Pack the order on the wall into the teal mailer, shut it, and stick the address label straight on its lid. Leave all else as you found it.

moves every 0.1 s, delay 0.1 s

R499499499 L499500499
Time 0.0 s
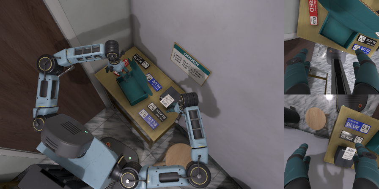C567 R551738316500600500413500550112t519434631i519566631m481566631r481434631e553694240 L464721373500600500587500450112t519566631i519434631m481434631r481566631e389678359

R499497499 L499498499
R499493500e500494502 L499493499e501494500
R499486500e500487502 L498486500e501487500
R498479500e500479502 L498479499e501480500
R498472499e500475502 L498472499e501476500
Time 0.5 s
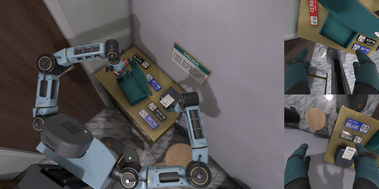C567 R551735316500600500413500550112t519434631i519566631m481566631r481434631e553690240 L464718373500600500587500450112t519566631i519434631m481434631r481566631e389674359

R498467499e500471502 L498467499e502472499
R499468499e500471502 L499468500e502472500
R499469499e500471502 L499469500e502471500
R499469499e500471502 L499470499e502471500
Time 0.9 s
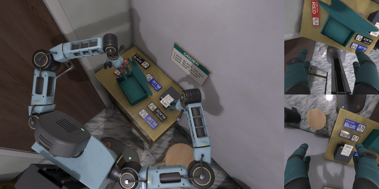C567 R551725316500600500413500550112t519434631i519566631m481566631r481434631e553681240 L464708373500600500587500450112t519566631i519434631m481434631r481566631e389665359

R499471500e500471502 L499472499e501472500
R499472500e500472502 L499472499e501473500
R499473499e500472502 L499473499e501473500
R499472499e500472501 L499472500e501473500
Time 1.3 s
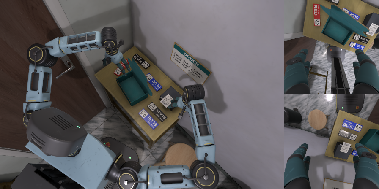C567 R551715316500600500413500550112t519434631i519566631m481566631r481434631e553671240 L464699373500600500587500450112t519566631i519434631m481434631r481566631e389656359

R499471499e500472501 L498472499e501473500
R498472499e500473502 L498472499e501474500
R498473499e500474502 L498473499e501474500
R498473500e500473502 L499473500e501474500
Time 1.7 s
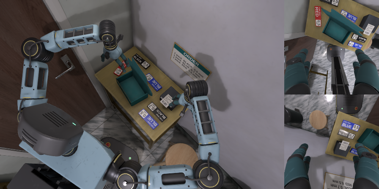C567 R551706316500600500413500550112t519434631i519566631m481566631r481434631e553662240 L464690373500600500587500450112t519566631i519434631m481434631r481566631e389646359

R499473500e500473502 L499473500e501474500
R499475500e500473502 L499475499e501475501
R499480499e500475501 L498480499e500477501
R498487499 L498487499e500484501
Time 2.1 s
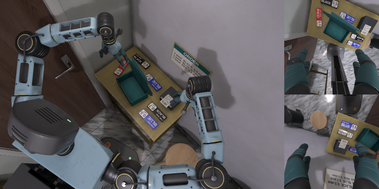C567 R551698316500600500413500550112t519434631i519566631m481566631r481434631e553654240 L464681373500600500587500450112t519566631i519434631m481434631r481566631e389638359

hold
hold
hold
hold
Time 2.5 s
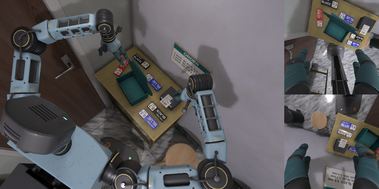C567 R550696316500600500413500550112t519434631i519566631m481566631r481434631e553651240 L464679373500600500587500450112t519566631i519434631m481434631r481566631e389636359

R499498499 L500500498500500499500
L503502494497499497500
L509506487493496493500
L516509479487493488500
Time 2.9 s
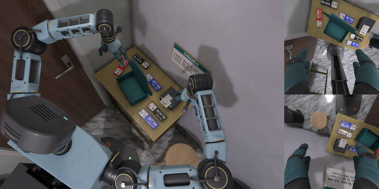C567 R551696316500600500413500550112t519434631i519566631m481566631r481434631e553651240 L464679372501600499587498451112t519566631i519434631m481434631r481566631e389637360

L525511469481489483500e494516507
L532509458473485478500e490519508
L537503449464479475500e487523509
L540492444455473474500e482528509
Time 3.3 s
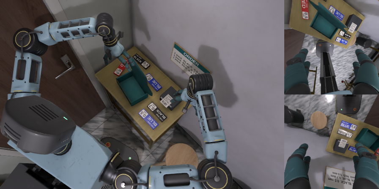C567 R551696316500600500413500550112t519434631i519566631m481566631r481434631e553651240 L474683361521595478590472466112t519566631i519434631m481434631r481566631e386642362

L541479445446466475500
L539463453436460478500
L535450468426455482500
L528442490416452487500
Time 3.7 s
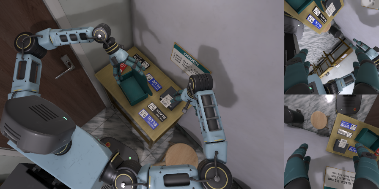C567 R551696316500600500413500550112t519434631i519566631m481566631r481434631e553651240 L488675343559560445580446527112t519566631i519434631m481434631r481566631e379653365

L518444516408451493500
L507456543401450499500
L503477562399451503500
L504504570400453507500
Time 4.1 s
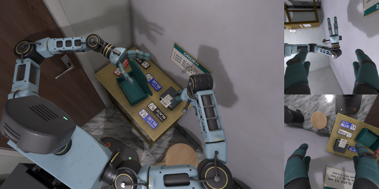C567 R551696316500600500413500550112t519434631i519566631m481566631r481434631e553651240 L496656348591500460540510591112t519566631i519434631m481434631r481566631e368666364

L504536568403455511500
L498567558406457516500e501538495
L486595541410457521500e502538494
L470615521414457526500e500537492
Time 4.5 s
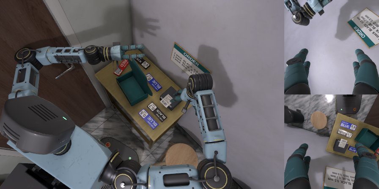C567 R551696316500600500413500550112t519434631i519566631m481566631r481434631e553651240 L497668371599500515494593537112t519566631i519434631m481434631r481566631e366677362

L455624500419457529500
L441622480426457532500
L431612464435458534500e497529489
L425596452445460536500e497527489
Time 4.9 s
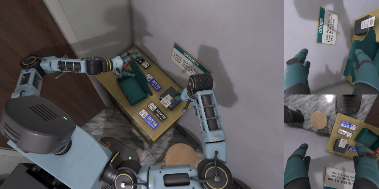C567 R551696316500600500413500550112t519434631i519566631m481566631r481434631e553651240 L483708373576556534470576442112t519566631i519434631m481434631r481566631e365687359

L423578446454464537500e498525489
L425559445462469536500e499520490
L430543449470474534500e499517491
L437529455477479531500e499514493
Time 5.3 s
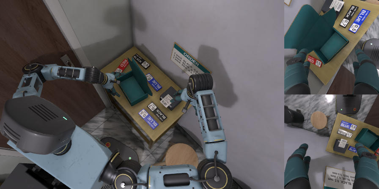C567 R551696316500600500413500550112t519434631i519566631m481566631r481434631e553651240 L457735356535592517482525405112t519566631i519434631m481434631r481566631e363694355

L447519463483484526500e500512494
L459511471488489521500e501510495
L471506480492493515500
L483502489495496509500
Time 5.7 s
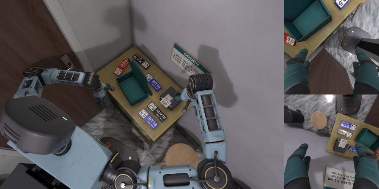C567 R551696316500600500413500550112t519434631i519566631m481566631r481434631e553651240 L440741344506600503495503400112t519566631i519434631m481434631r481566631e362698353

L492501495
hold
hold
hold
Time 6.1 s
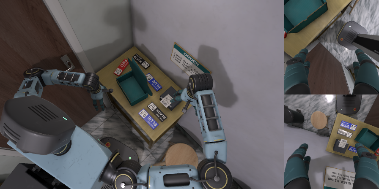C567 R551696316500600500413500550112t519434631i519566631m481566631r481434631e553651240 L437742342500600500498500400112t519566631i519434631m481434631r481566631e362698353

hold
hold
L499499499
hold
L498499499
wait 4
R499500499500499500500
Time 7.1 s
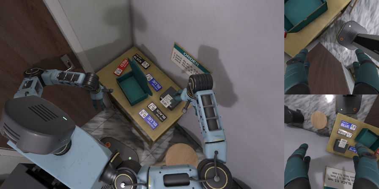C567 R551696316500600500413500550112t519434631i519566631m481566631r481434631e553651240 L437742342500600500498500400112t519566631i519434631m481434631r481566631e362698353

R499503500501496501500
R499506500502491502500
R499509500504485504500
R499513500506480505500
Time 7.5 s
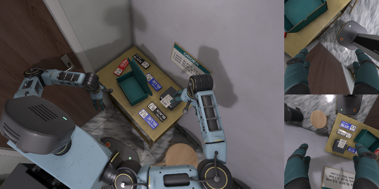C567 R550697316498600502409497542112t519434631i519566631m481566631r481434631e553652239 L437742342500600500498500400112t519566631i519434631m481434631r481566631e362698353

R500516500508475506500
R499519501510471507500
R498521502513466507500
R491522507519462509500
